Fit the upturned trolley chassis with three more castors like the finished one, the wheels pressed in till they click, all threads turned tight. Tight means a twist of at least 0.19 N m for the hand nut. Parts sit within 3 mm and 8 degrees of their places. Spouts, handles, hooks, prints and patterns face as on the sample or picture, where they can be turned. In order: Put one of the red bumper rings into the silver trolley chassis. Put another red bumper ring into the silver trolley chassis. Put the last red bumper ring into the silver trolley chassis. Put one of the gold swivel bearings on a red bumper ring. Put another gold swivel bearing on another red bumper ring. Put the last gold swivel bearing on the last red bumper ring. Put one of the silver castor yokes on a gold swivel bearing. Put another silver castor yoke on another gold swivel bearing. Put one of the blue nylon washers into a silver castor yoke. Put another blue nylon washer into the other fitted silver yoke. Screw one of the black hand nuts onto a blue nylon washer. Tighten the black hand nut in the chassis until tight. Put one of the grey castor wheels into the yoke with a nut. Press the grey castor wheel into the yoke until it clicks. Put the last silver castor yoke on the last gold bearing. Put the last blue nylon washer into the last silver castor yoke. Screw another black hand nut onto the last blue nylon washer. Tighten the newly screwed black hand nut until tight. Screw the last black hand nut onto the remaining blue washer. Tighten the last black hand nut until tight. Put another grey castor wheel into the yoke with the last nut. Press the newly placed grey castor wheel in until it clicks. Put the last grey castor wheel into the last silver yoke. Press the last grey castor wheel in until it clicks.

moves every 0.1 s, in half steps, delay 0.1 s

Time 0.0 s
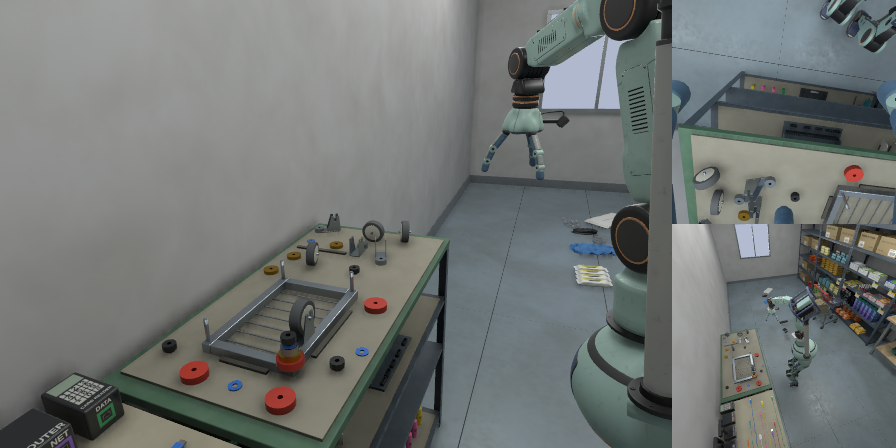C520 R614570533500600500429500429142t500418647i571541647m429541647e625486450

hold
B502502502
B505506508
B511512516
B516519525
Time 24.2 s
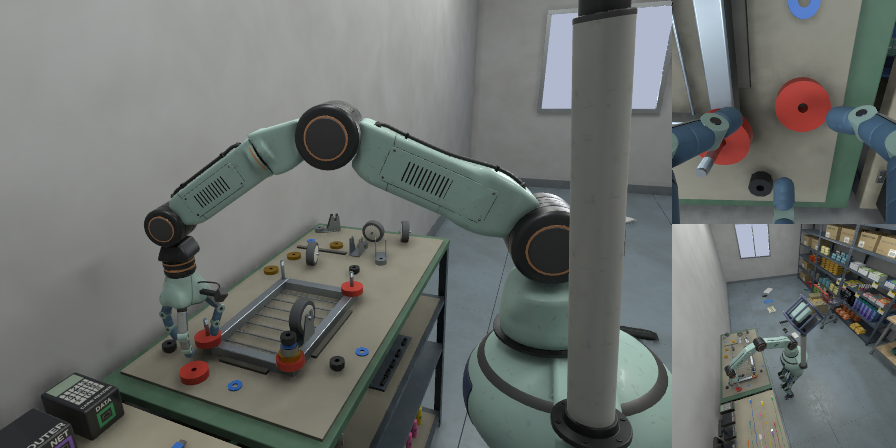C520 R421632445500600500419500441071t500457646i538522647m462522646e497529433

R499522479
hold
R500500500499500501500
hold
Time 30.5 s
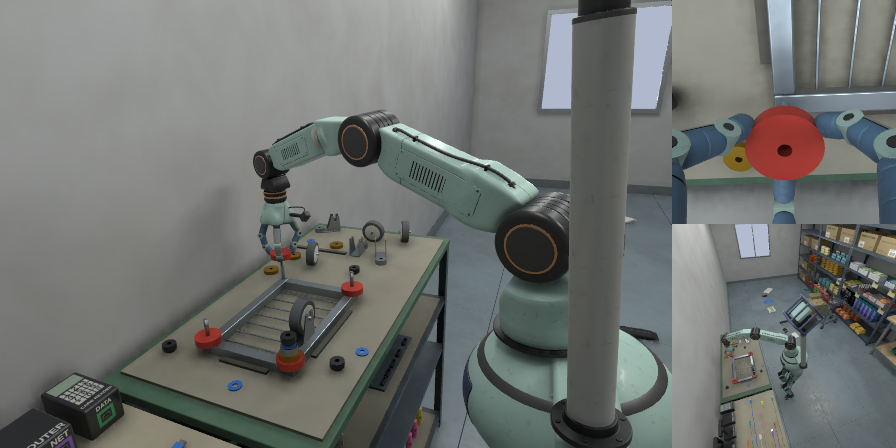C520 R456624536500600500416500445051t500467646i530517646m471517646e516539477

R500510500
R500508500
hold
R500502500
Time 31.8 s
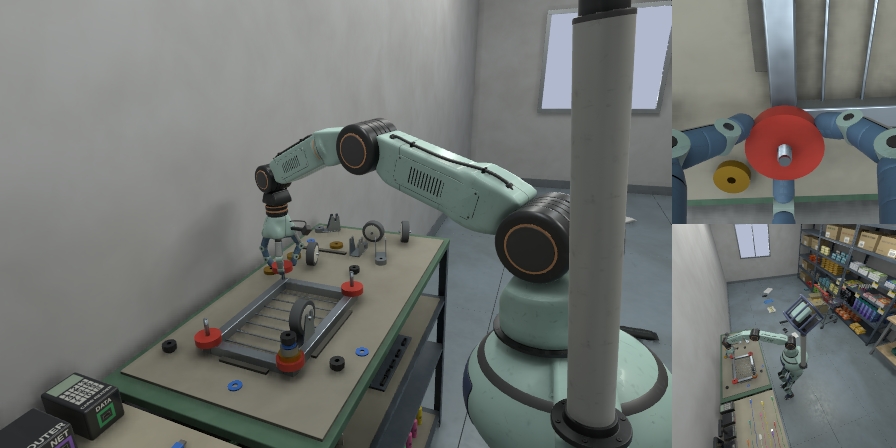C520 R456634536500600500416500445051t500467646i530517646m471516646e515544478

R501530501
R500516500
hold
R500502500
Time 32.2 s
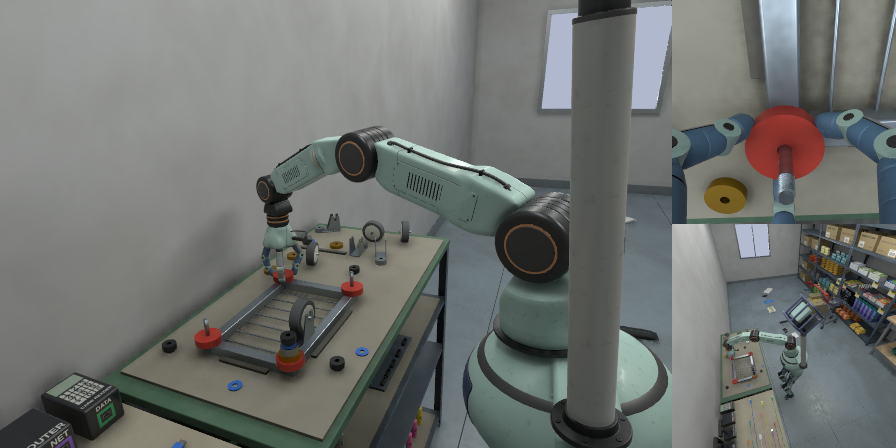C520 R456640536500600500416500445051t500467646i530517646m471516646e514547479

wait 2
Rt500506498i493496498m507495498
Rt500499500i499500500m501500500
R500500500t500498500i502501500m498501500
Rt500496500i503502500m497502500
Rt500494500i505503500m494503500
Rt500494500i505503500m495503500
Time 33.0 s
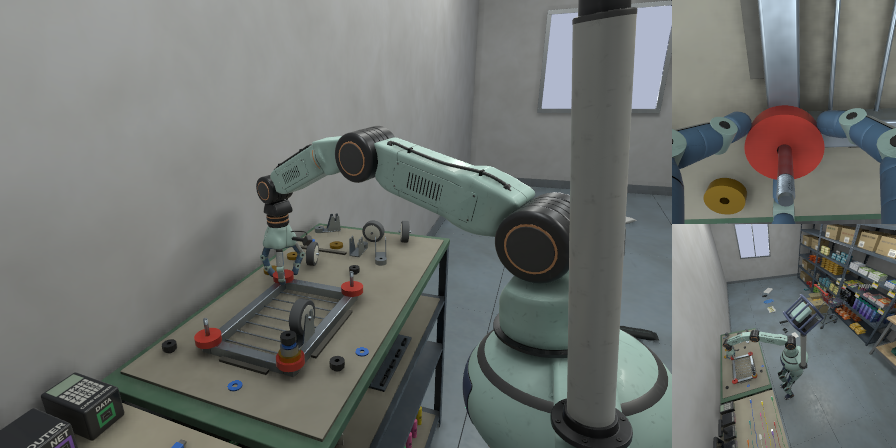C520 R456640536500600500416500445058t500463646i532518646m468518646e514547479

hold
Rt500498501m498501501
Rm499501501
R500498500
R500486500
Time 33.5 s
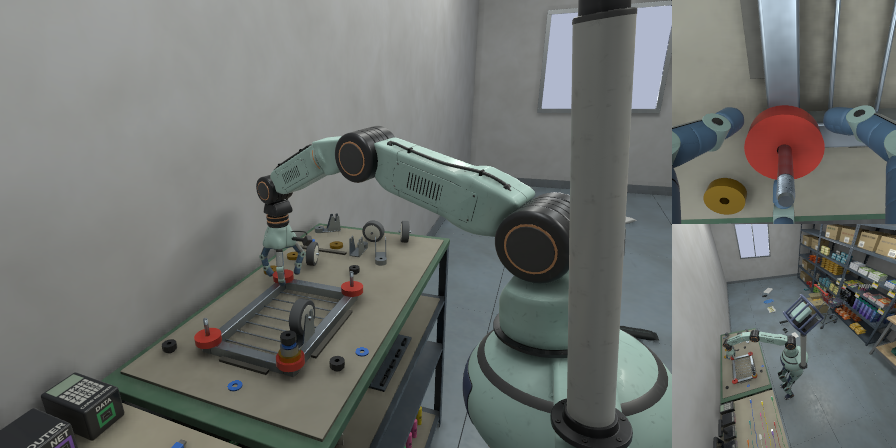C520 R456640536500600500416500445068t500458647i536521646m463521647e514547479

R500468500
R501442501500504500500
R501416504500508500500i500500501
R510418510499522499500
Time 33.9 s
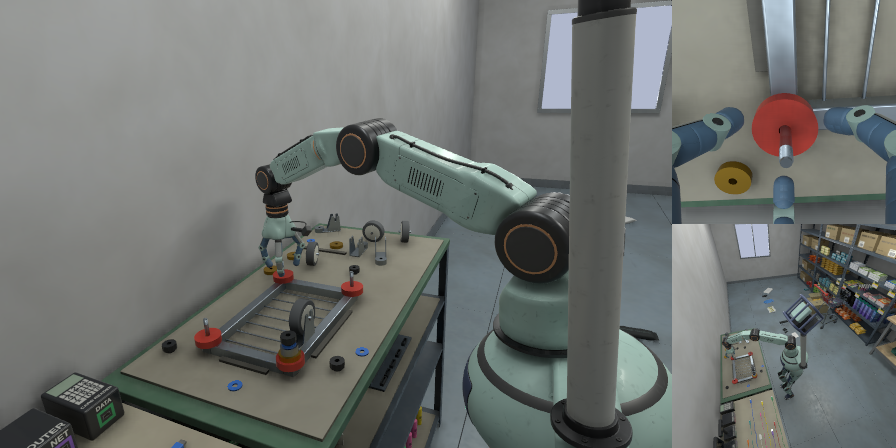C520 R457631537500600500415500447068t500458647i537521646m464521647e515543478

R518444522499546499500
R522472529500562500500
R524490532500568500500
R526498531500568500500
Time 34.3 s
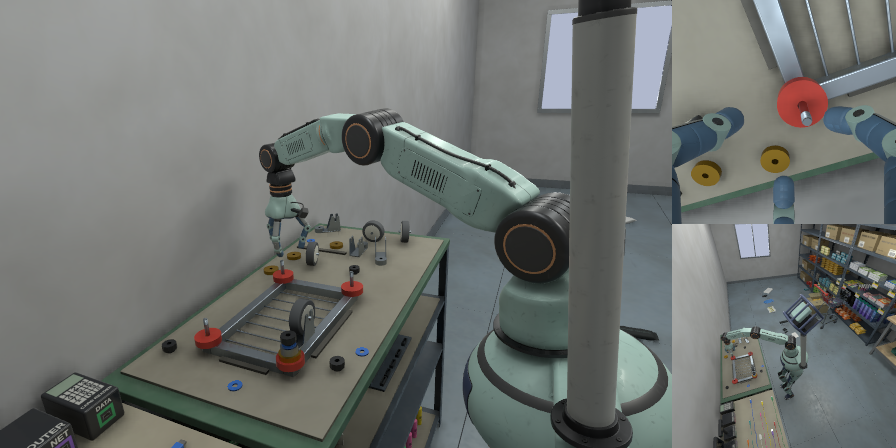C520 R460620541500600500402500480068t500458647i537521647m464521647e518539479

R524502529500568500500
R526502531501568499500
R526504531501566499500
R526504531500566500500
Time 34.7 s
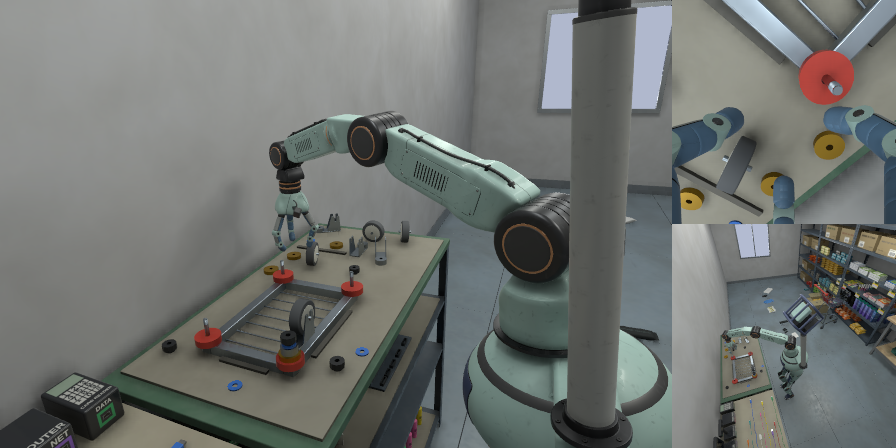C520 R466620548500600500405500530068t500458647i537521647m464521647e520540482

R524504532500568500500
R524504532500568500500
R526502531500568500500
R522502526500560500500
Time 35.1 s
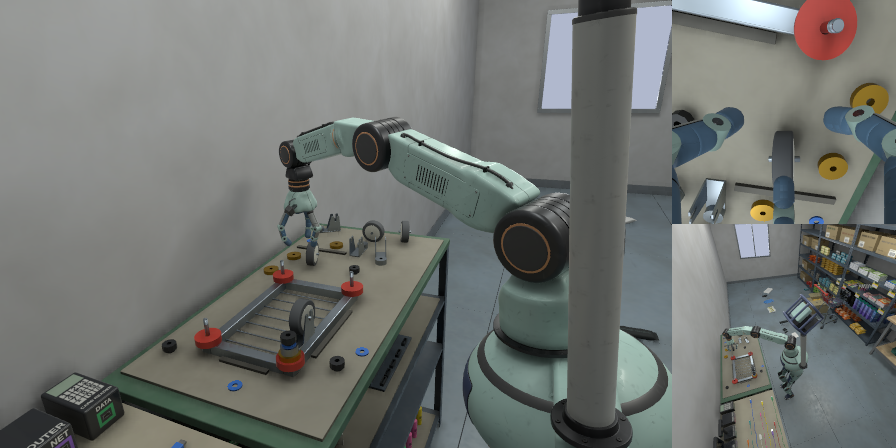C520 R472621555500600500432500573068t500458647i537521647m464521647e523544486

R516502520500546500500
R509502513500530500500
R504502504
hold
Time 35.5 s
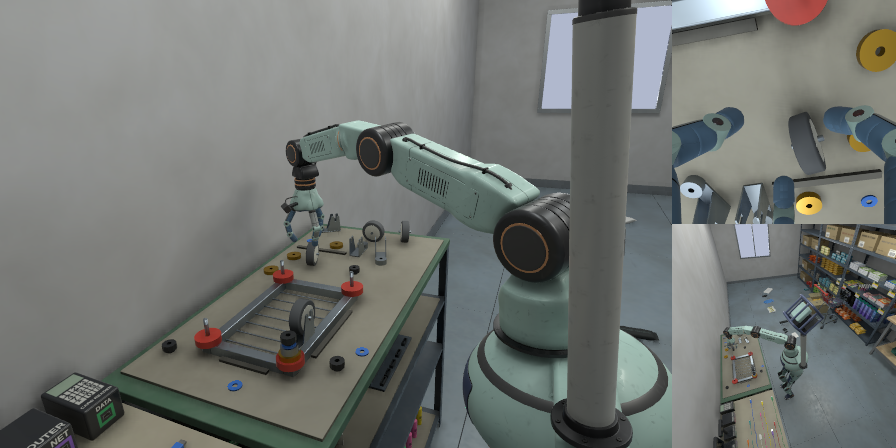C520 R475621558500600500456500590068t500458647i537521647m464521647e525547489

hold
hold
B500497500
B500492500
B500486500
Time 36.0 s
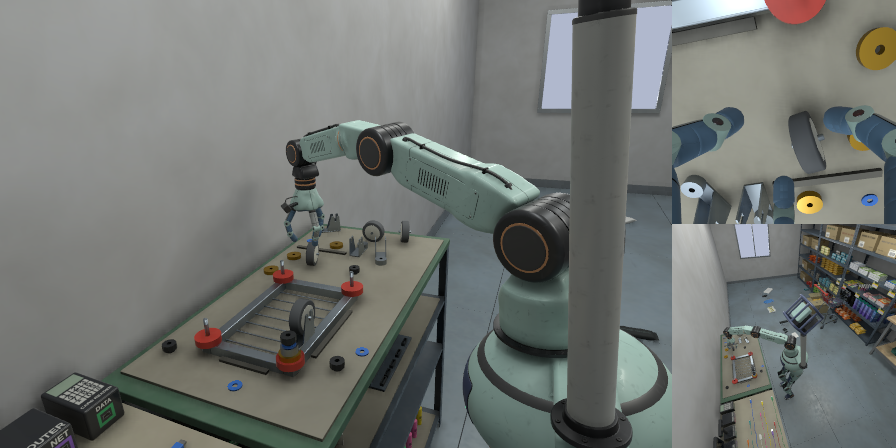C520 R475621559500600500456500590068t500458647i537521647m464521647e525547489

R501500504500502500500 B501481500
B501476500
R500502500500500500500 B501472500
B501469500
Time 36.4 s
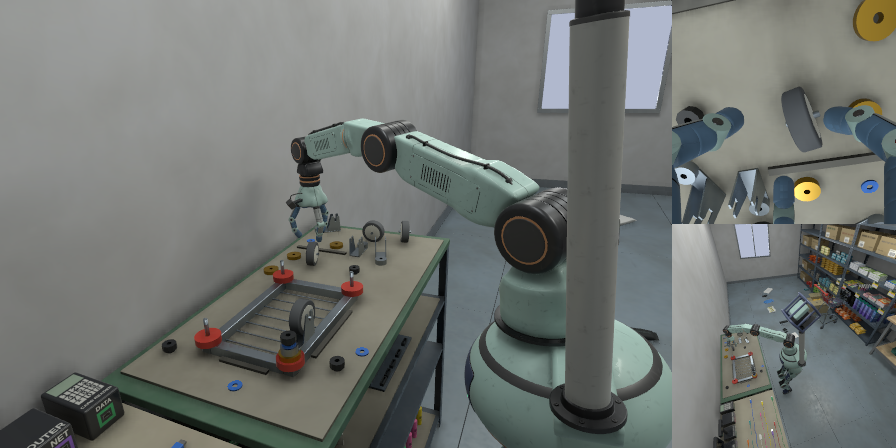C520 R478621567500600500457500590068t500458647i537521647m464521647e528547496

R501500501 B501467500
B501465499
B501464499
B501464500
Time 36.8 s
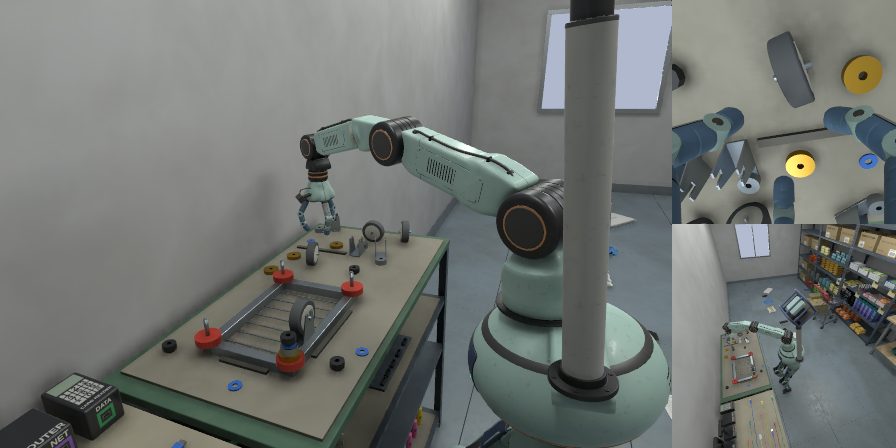C520 R484621581500600500457500590068t500458647i537521647m464521647e533547510

B502465500
B502467500
B501470500
B500474500
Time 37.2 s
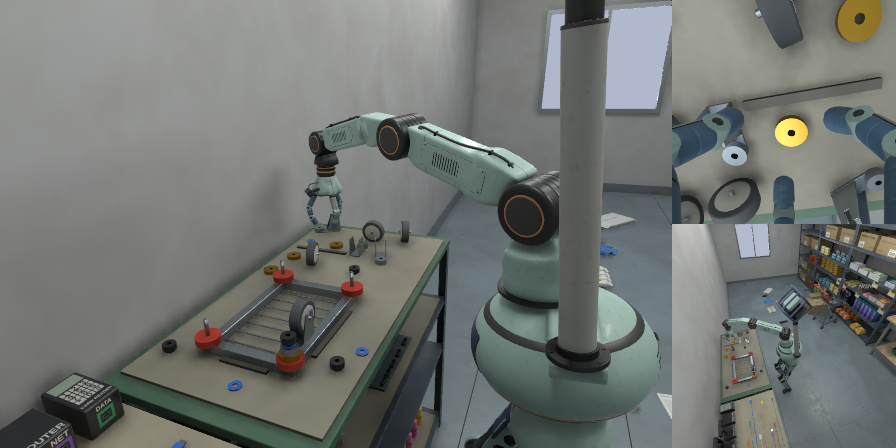C520 R489621595500600500457500590068t500458647i537521647m464521647e539547524

B500478500
B501483500
B501488500
B500494500
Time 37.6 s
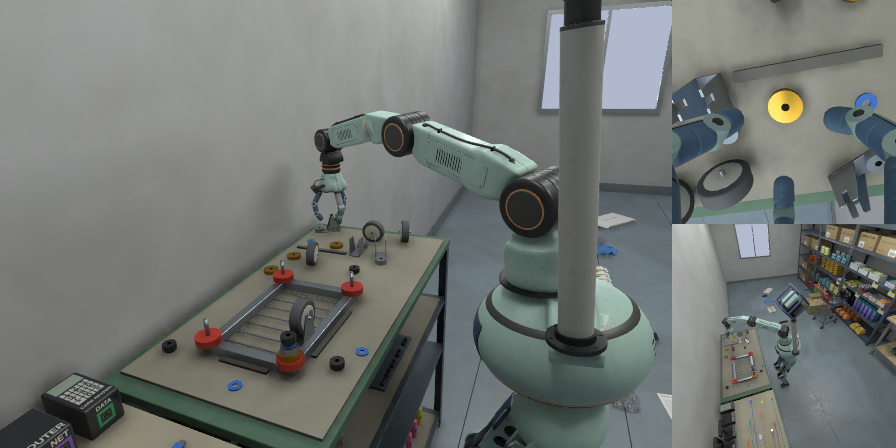C520 R492621604500600500457500590068t500458647i537521647m464521647e542547533

hold
hold
hold
hold
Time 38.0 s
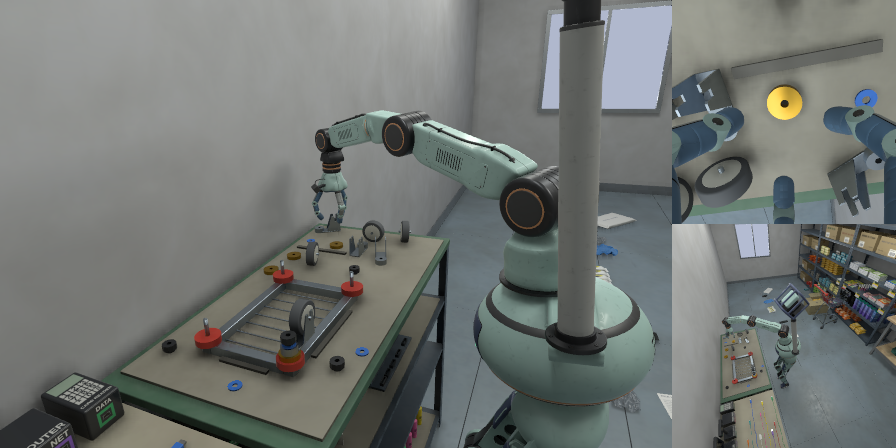C520 R493621604500600500457500590068t500458647i537521647m464521647e543547535

hold
hold
hold
R501522501t500503499i496498499m503498499
R503546503t500510498i487493497m512493497
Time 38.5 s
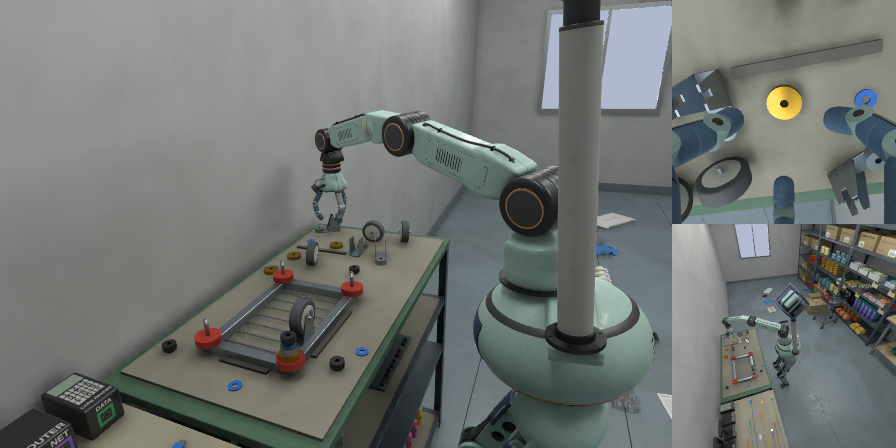C520 R493621604500600500457500590068t500458647i537521647m464521647e543547535

R503564506t500504499i495498499m504498499
R503570506t500511498i487493497m514492497
R503574503t500498501i504502501m497502501
R501570501m496503502
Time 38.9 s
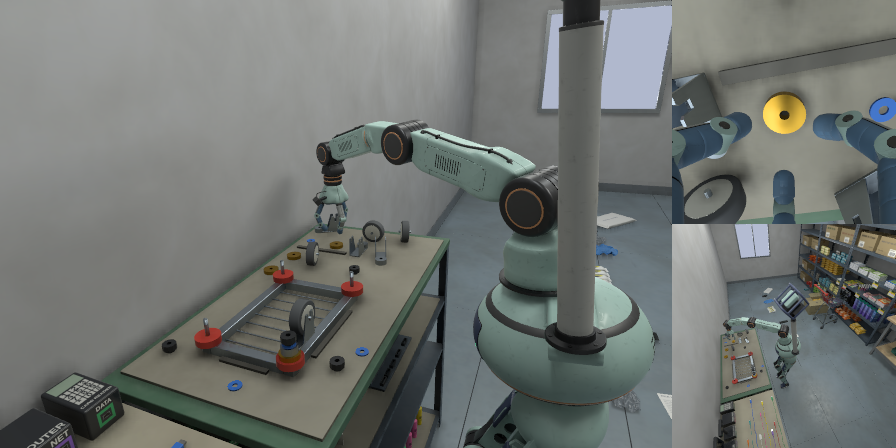C520 R493634605500600500457500590050t500466645i527516645m472516645e542553536

R501550501i507504502m493504502
R500530500
R500516500
R500510500
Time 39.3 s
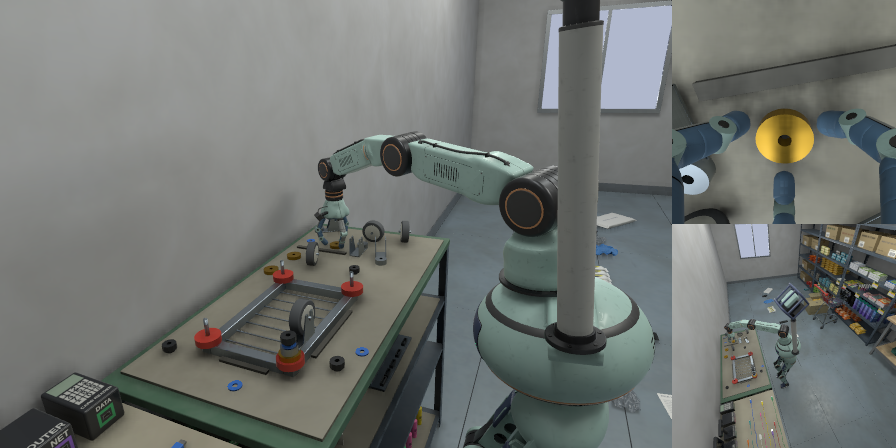C520 R494645606500600500457500590058t500463646i532518646m468518647e542560537

R500506500
hold
R500502500
Ri501501500
Rt500505500i495498500m505498500
Rt500511500i490495500m510494500
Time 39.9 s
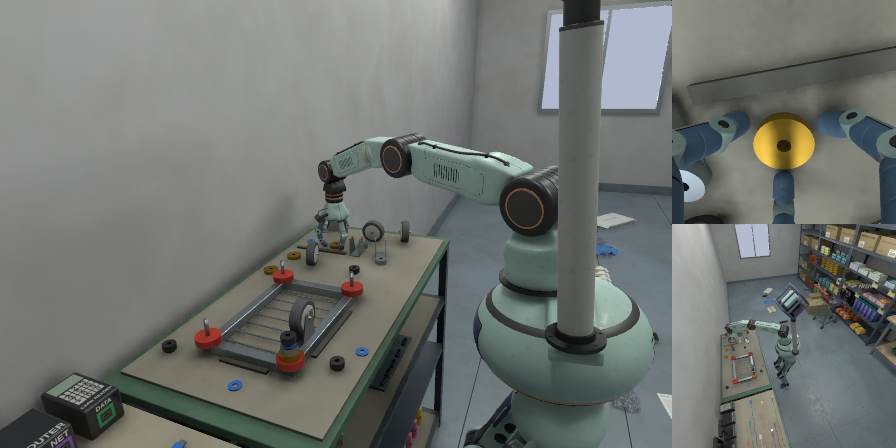C520 R494646606500600500457500590058t500463646i532518646m468518646e542561537

Rt500512500i490494500
Rt500501500i498499500m503499500
Rt500503498i495497498m505498498
Rt500506497i491494496m508496496
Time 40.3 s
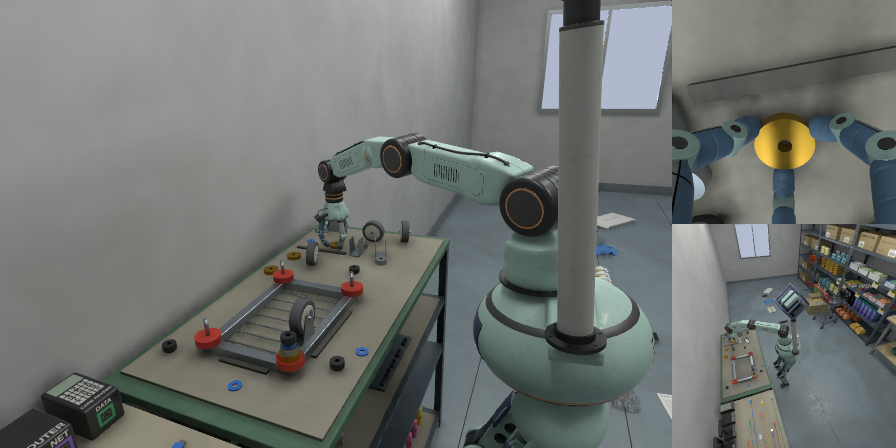C520 R493646606500600500457500590043t500471647i525515647m475514647e542561537

Rt500508497i489493495m511494495
Rt500509498i488493496m511493496
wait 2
Rt500508497
R500498500m511494496
R497478494
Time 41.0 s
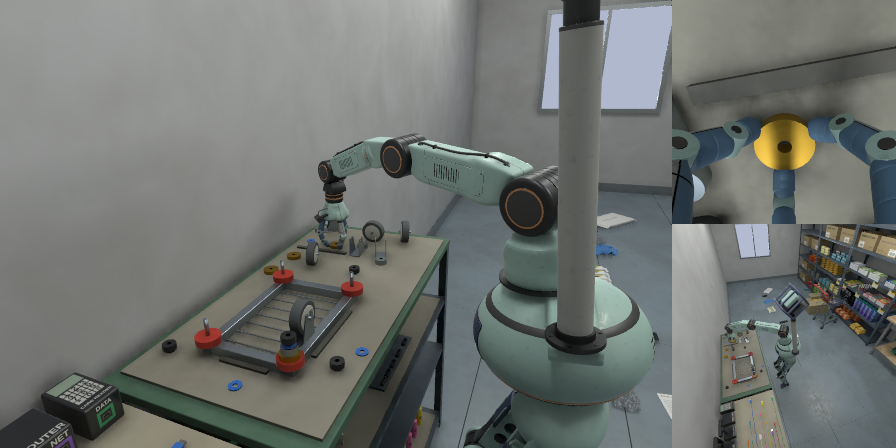C520 R493646606500600500457500590040t500473646i524515646m476514646e542561537

R492454486
R482436463
R471428437
R463428422
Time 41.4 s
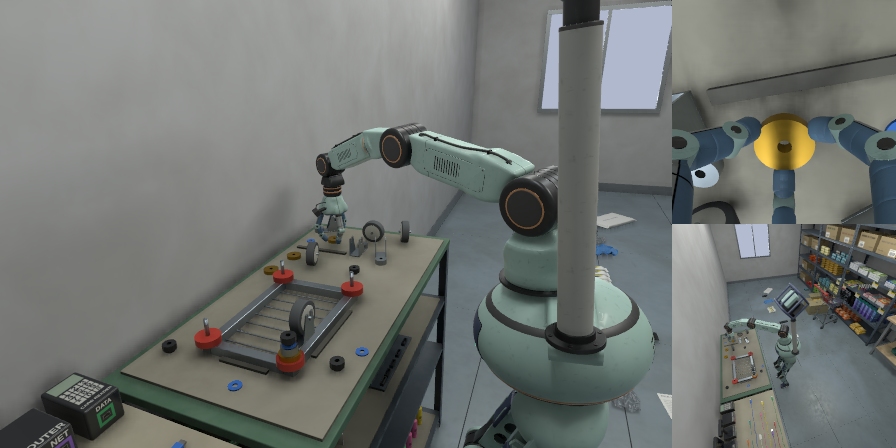C520 R492638602500600500457500590040t500472646i524515646m476514646e541551535

R459436415
R455450411
R455464408
R453476402
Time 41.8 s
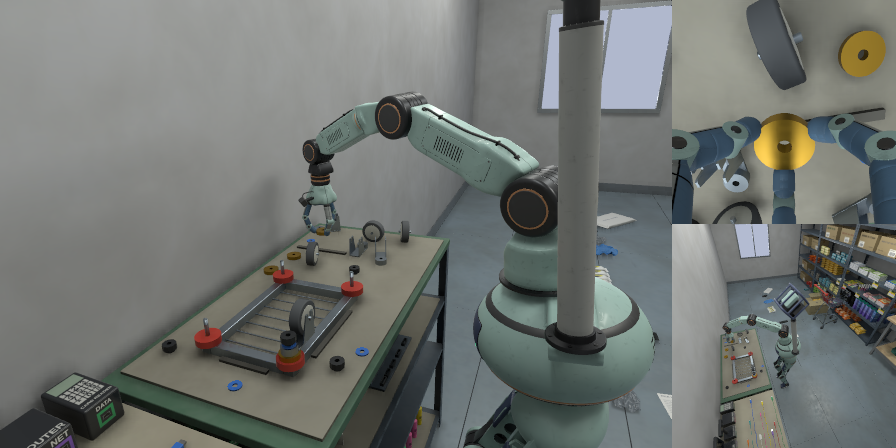C520 R483625584500600500457500590040t500472646i524515646m476514646e538533524

R453484402
R451488401
R451488401
R451488401
